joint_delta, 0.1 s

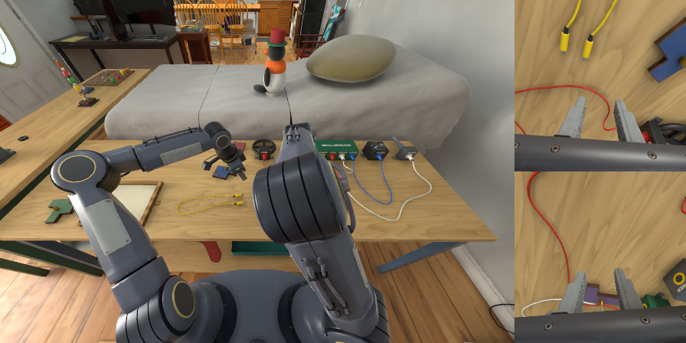R joints -67 51 -75 99 15 56 56, 475 -171 135, 15 -26 -95, 88 48 0, 36. L joints 25 51 66 94 -59 68 -10, 506 65 110, 14 -26 -96, 90 43 1, 36. Torso joints 354. Base. Head 0 49. Camera 51 1 645, 66 0 -75, 0 -100 0

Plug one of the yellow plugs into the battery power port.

R423544467515535562634500 L566513522561499488401500
